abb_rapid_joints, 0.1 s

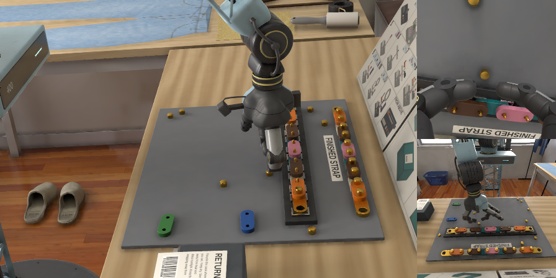R joints 32 50 31 105 -35 37 -81, 701 -76 805, -2 6 -100, -18 98 7, 24, tips 0 -25 158, 30 125 157, 0 22 160, -30 124 157. Torso joints 496. Camera 714 -1305 1512, -10 88 -47, 99 6 -9
MoveAbsJ [31.7,50.0,31.3,104.7,-34.7,36.9,-81.0], vmax, fine, tool0;
g_MoveTo 23.8;
Set_thumb [0.0,-24.8,157.7];
Set_index [30.3,124.8,157.0];
Set_middle [0.0,22.3,160.3];
Set_ring [-30.3,124.5,156.8];
Set_torso [495.6];

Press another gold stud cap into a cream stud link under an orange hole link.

MoveAbsJ [31.7,50.0,31.4,104.7,-34.7,36.9,-81.2], vmax, fine, tool0;
g_MoveTo 23.7;
Set_thumb [0.0,-25.0,157.7];
Set_index [30.3,124.8,157.2];
Set_middle [0.0,22.8,160.2];
Set_ring [-30.3,123.6,157.0];
